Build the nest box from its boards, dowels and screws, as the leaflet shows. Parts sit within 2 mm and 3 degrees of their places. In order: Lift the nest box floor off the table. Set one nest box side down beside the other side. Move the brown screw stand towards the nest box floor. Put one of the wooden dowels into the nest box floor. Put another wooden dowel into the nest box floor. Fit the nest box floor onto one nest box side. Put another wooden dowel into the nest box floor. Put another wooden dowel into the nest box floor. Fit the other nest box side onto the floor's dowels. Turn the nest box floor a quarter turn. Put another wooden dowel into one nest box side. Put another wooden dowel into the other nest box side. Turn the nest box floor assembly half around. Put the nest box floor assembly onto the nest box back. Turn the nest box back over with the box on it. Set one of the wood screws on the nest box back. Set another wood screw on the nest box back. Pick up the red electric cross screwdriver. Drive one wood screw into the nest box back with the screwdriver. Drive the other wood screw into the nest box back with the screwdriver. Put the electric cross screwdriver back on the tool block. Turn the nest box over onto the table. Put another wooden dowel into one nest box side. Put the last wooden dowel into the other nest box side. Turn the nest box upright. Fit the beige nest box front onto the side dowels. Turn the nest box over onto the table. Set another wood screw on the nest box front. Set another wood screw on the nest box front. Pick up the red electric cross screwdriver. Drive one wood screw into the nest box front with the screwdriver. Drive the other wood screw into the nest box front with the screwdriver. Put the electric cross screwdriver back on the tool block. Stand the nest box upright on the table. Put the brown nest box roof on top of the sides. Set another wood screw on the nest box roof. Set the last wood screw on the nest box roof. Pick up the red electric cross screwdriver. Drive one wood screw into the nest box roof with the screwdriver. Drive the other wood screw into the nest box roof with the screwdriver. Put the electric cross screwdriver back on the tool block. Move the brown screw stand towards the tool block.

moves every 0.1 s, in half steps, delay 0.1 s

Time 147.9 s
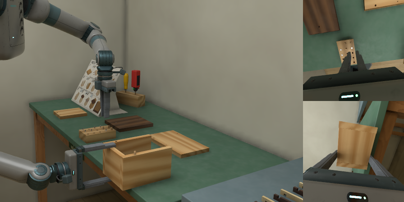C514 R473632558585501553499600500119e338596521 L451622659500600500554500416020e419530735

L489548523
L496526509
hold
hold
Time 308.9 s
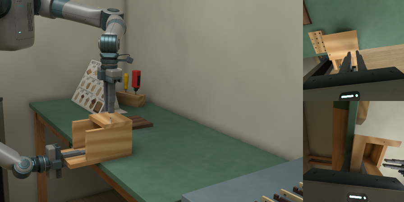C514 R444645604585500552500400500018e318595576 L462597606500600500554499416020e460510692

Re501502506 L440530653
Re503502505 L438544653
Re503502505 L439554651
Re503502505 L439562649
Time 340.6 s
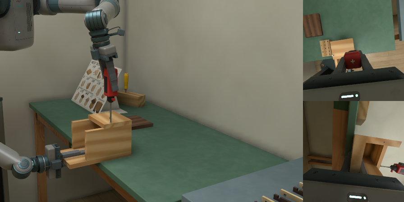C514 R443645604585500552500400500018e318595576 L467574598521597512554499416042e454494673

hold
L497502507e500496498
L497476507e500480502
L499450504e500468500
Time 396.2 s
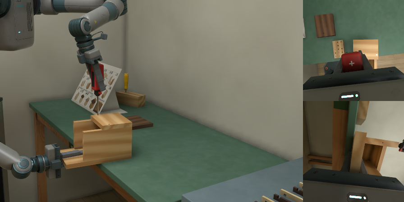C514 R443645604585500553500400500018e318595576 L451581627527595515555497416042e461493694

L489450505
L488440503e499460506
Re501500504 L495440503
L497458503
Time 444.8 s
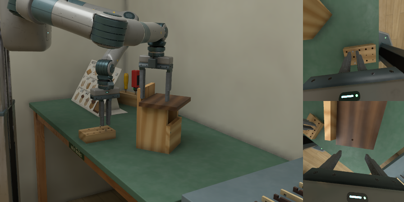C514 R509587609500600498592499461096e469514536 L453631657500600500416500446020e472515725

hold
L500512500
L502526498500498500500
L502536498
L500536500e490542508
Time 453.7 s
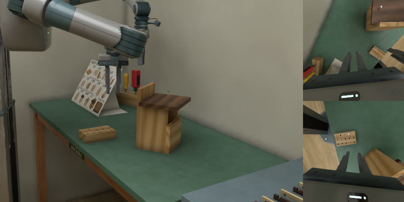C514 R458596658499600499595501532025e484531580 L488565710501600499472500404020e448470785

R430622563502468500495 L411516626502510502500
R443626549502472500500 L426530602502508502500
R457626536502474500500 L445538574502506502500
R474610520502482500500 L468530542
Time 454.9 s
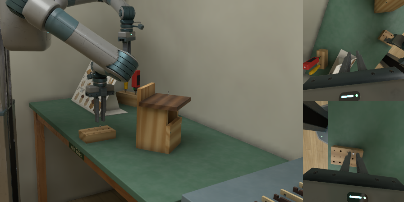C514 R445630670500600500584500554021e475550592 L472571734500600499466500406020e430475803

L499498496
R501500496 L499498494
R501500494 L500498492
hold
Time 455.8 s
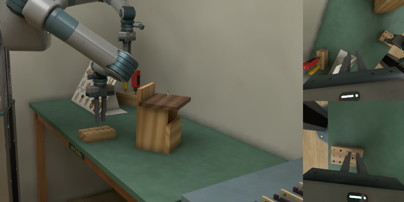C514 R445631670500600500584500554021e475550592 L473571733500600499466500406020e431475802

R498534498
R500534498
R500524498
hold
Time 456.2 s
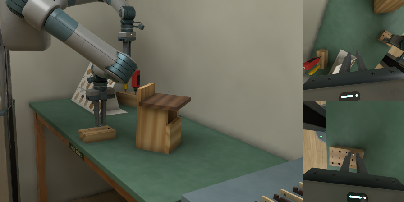C514 R445636670500600500584501554021e474553592 L473571733500600499466500406020e431475802

R498504498
hold
R498500498502500500480
hold
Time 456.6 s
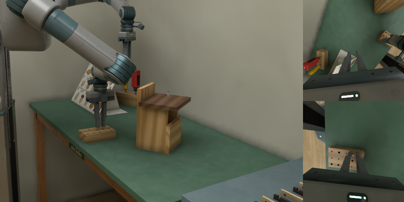C514 R445637670500600500584500554021e473553592 L473571733500600499466500406020e431475802

hold
hold
hold
hold
R500474498
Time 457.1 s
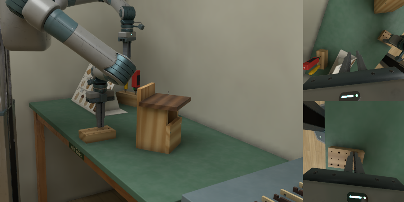C514 R445637670500600500584500554006e473553591 L473571733500600499466500406020e431475802

R500448498
R500426498e526460505
R501416496500502500500
R507402492498506500500
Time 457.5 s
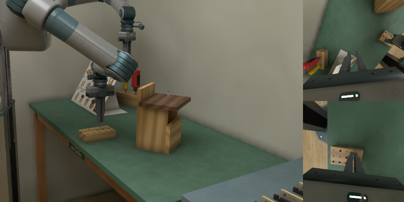C514 R446628670500600501584500554006e477549591 L473571733500600499466500406020e431475802

R517386484498514500500
R531372475498520500500
R547364463500524500500
R561366454500528500500
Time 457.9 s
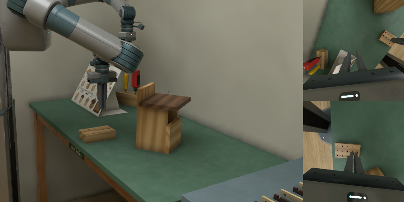C514 R450608667500600500589500546006e482538588 L473571734500600499466500406020e431475802

R574368445500530500500
R583376439498532500500
R590382433498532500500
R595392430500532500500
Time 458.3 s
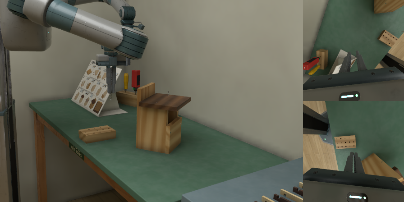C514 R461590659500600500595500532006e485528579 L473571733500600499466500406020e431475802

R600400427500534500500
R605408421500536500500
R611416418500538500500
R617426417500538500500
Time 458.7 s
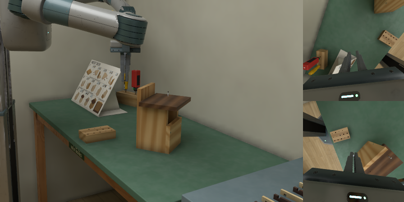C514 R480573646499600500599501510006e483512561 L473571733500600499466500406020e431475802

R620438414500540498500
R624460411498544498500
R620488412498546498500e476482446
R606528423500544498500e479502462
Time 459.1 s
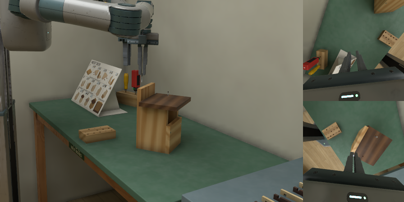C514 R500565632499600500599501487006e479506550 L473571733500600500466500406020e431475802

R583564439500538498500
R553582460500528498500
R528580477
R510556492500508498500
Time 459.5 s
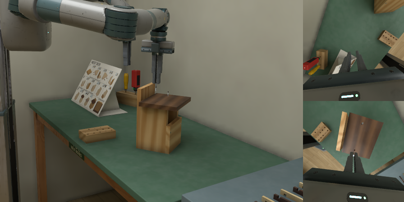C514 R511576624499600500595501469006e477510546 L473571733500600500466500406020e431475802

R502530498
hold
hold
hold
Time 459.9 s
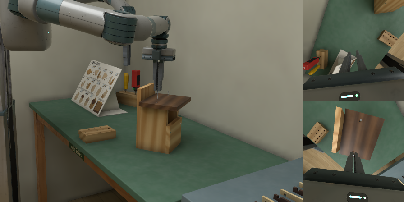C514 R512580624500600500595500468006e476512546 L473571733500600500466500406020e431475802

hold
hold
hold
R497498503
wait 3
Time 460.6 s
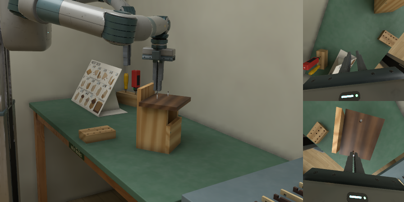C514 R511580624500600500595500468006e476512546 L473571733500600500466500406020e431475802

hold
R496510499
R495522497
R495530497
R496530499
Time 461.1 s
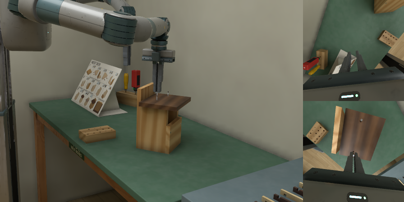C514 R511582624500600500595500468006e476513546 L473571733500600500466500406020e431475802

R498524498
R498520500500500498500
R500520498
R498520498
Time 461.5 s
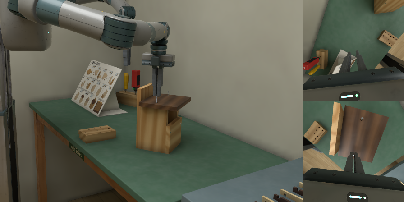C514 R511587624500600500595500468006e476516547 L473571733500600500466500406020e431475802

R498516498
R498508500
hold
hold
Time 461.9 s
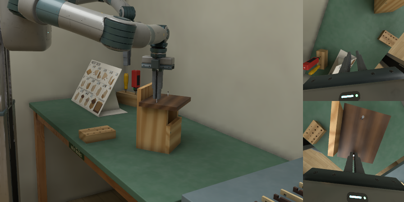C514 R511589624500600500595500468006e475517547 L473571733500600500466500406020e431475802

R498500500500500500514
hold
hold
hold
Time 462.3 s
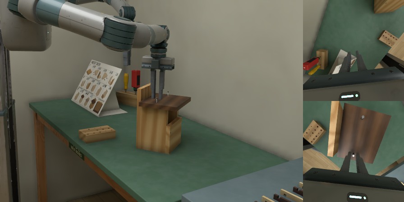C514 R511589624500600500595500468020e475517547 L473571733500600500466500406020e431475802

R498492498
R498476498
R498466498
R498470500
hold
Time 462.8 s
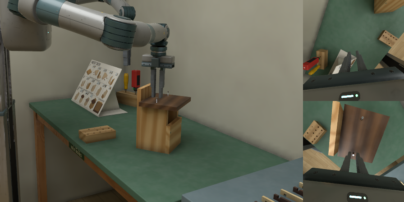C514 R511587624500600500595500468020e476516547 L473571733500600500466500406020e431475802

hold
hold
hold
B501499501
B505492506
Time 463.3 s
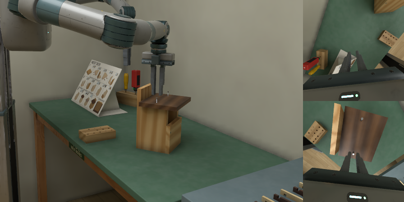C514 R511585624500600500595500468020e476515547 L473571733500600500466500406020e431475802

B513481514
B521469523
B528460530
B533453535
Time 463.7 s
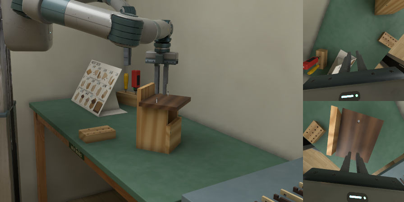C514 R519584624501600499596499473020e492515544 L476571732501600499470499404020e432475796

B536449538
B536448540
B535451538
L493498504500500500500 B531456534
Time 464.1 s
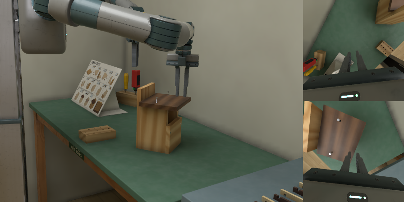C514 R542585623500600500599500484020e522515541 L486571724500600500481500402020e434475785

B526464528
B518474521
B510485512
hold
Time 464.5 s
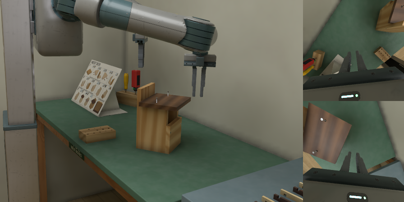C514 R556585624500600500600500491020e539515541 L493571722500600500489500401020e435475779

hold
hold
hold
hold
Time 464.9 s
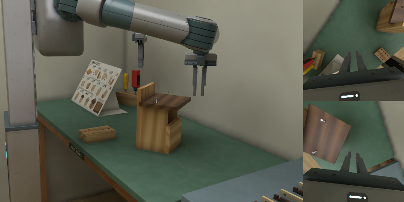C514 R555584625500600500600500491020e539515541 L491571722500600500489500401020e435475779

hold
hold
hold
hold
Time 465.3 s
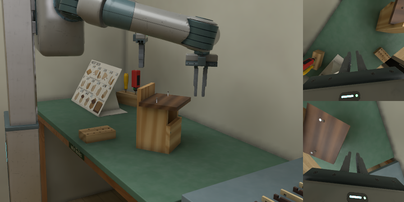C514 R556585625500600500600500491020e539515541 L492571722500600500489500401020e435475779

hold
hold
hold
hold
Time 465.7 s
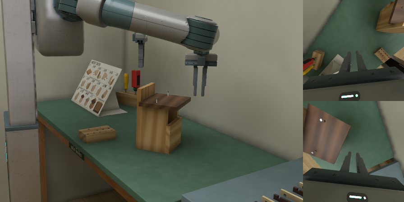C514 R555585625500600500600500491020e539515541 L492571722500600500489500401020e435475779

L497486507500486502500
L494474518502470502500
L492466539505450503500
L490466557505436503505
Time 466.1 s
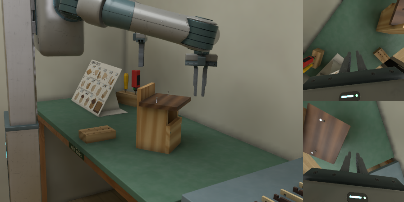C514 R555585625500600500600500491020e539515541 L492569724499600500498500400020e433474779

L488472576507428505500
L487478589507424505506e456490514
L485486600509424504500
L484490604509424504505
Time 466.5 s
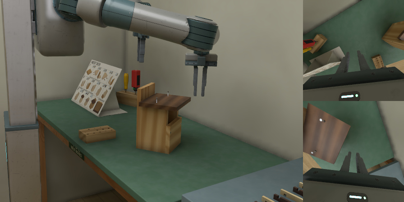C514 R555585625500600500600500491020e539515541 L490565736496600503537504407031e425472782

L485496608511424502500
L486498612511424502505
L484504614513424501500e465504510
L484506614513424501504
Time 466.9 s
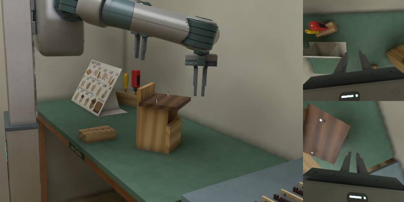C514 R555585625500600500600500491020e539515541 L488564754493600505572509431041e418474784

L485508616513422501500
L485510616514424499504
L485514616514424499500e479528509
L482516615516424498504e483530508
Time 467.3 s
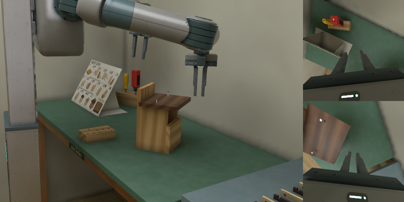C514 R555585625500600500600500491020e539515541 L486566773490599508594512469049e413476786

L484520612516424498500
L484520612516424498504
L485524610518426498500
L485526606518426496505
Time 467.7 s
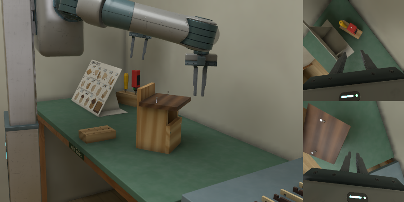C514 R555585625500600500600500491020e539515541 L484570791486598510598513512057e411480787

L485532600520426496500
L486536595519426494504e526518498
L488542583520428496500
L491546570519432494500
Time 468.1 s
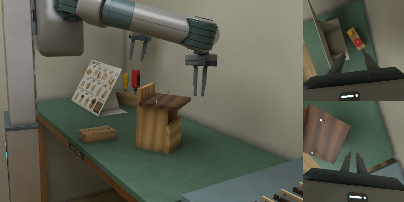C514 R555585625500600500600500491020e539515541 L482575808483598513585508552066e413483787

L492550547518444496500
L496546528513460495500
L498532511
L498516502
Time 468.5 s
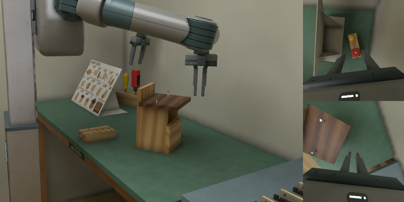C514 R555585625500600500600500491020e539515541 L481583816480597516567502574066e416486786

L498504498
hold
L497498497500500500500
hold
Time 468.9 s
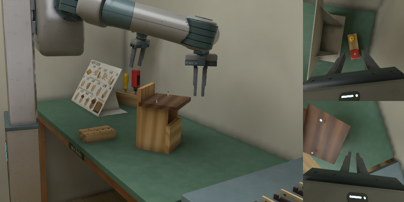C514 R555585625500600500600500491020e539515541 L481585816481597516564500577066e416487786

L500512498
L500538502
L499566504500502502500
L499584504
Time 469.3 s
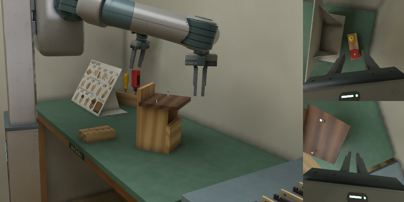C514 R555585625500600500600500491020e539515541 L481590817480597516564500577066e418490786

L498592502
L498592500
L498584498
L498568498502502498500
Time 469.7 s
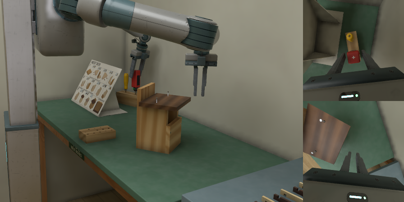C514 R555585625500600500600500491020e539515541 L481605818479596516564501576066e423498785

L499546496
L498524498
hold
L498500498500500500500
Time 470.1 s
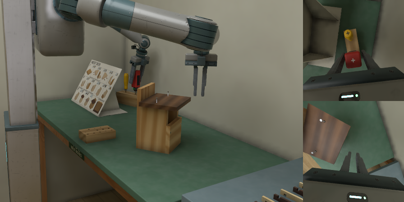C514 R555585625500600500600500491020e539515541 L481612818480597517565500576066e424502784

hold
L499498496500500500460
L499498496500500500460
L499496496500500500460
L500496498500500500490
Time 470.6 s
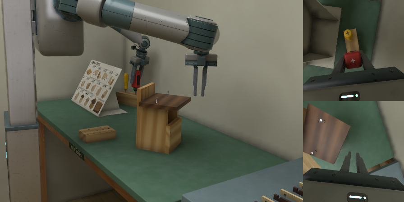C514 R555585625500600500600500491020e539515541 L481612817480597517565500576042e424502784

L500496498500500500490
L500496498500500500490
hold
hold
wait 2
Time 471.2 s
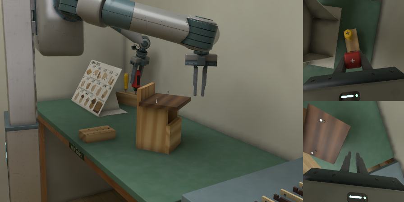C514 R555585625500600500600500491020e539515541 L481612818480597516565501576042e424502784

hold
hold
L498494498
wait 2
L498466498
L498438498e491466504
L498412498e487454507
